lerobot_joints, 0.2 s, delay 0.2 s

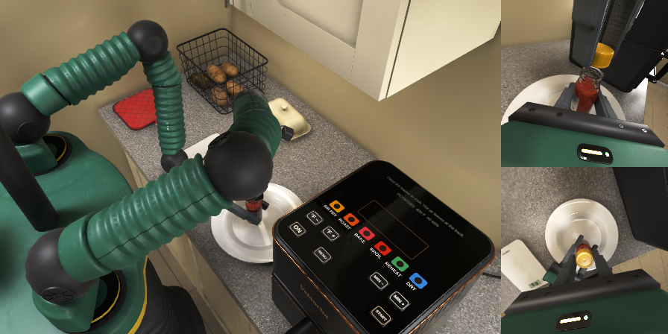R joints 24 60 65 102 -62 62 -108, 478 -38 173, 0 0 -100, -12 -99 0, 38. L joints 9 73 17 120 134 61 -22, 484 -49 80, 54 -74 -39, -81 -59 0, 42. Torso joints 832. Base. Camera 168 -630 983, 31 60 -74, 87 -49 -4
{"right_j1.pos": 23.7, "right_j2.pos": 59.7, "right_j3.pos": 64.7, "right_j4.pos": 102.3, "right_j5.pos": -62.1, "right_j6.pos": 62.1, "right_j7.pos": -108.3, "right_grip.pos": 34, "left_j1.pos": 9.1, "left_j2.pos": 72.9, "left_j3.pos": 17.4, "left_j4.pos": 120.2, "left_j5.pos": 133.9, "left_j6.pos": 61.5, "left_j7.pos": -22.4, "left_grip.pos": 38, "t1.pos": 832.4, "forward.pos": 0.0, "left.pos": 0.0, "turn_left.pos": 0.0}

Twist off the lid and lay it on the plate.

{"right_j1.pos": 21.6, "right_j2.pos": 64.7, "right_j3.pos": 61.4, "right_j4.pos": 87.6, "right_j5.pos": -61.1, "right_j6.pos": 65.4, "right_j7.pos": -110.4, "right_grip.pos": 0, "left_j1.pos": 9.1, "left_j2.pos": 72.7, "left_j3.pos": 17.5, "left_j4.pos": 120.3, "left_j5.pos": 134.0, "left_j6.pos": 61.4, "left_j7.pos": -22.4, "left_grip.pos": 30, "t1.pos": 831.4, "forward.pos": 0.0, "left.pos": -0.2, "turn_left.pos": 0.0}
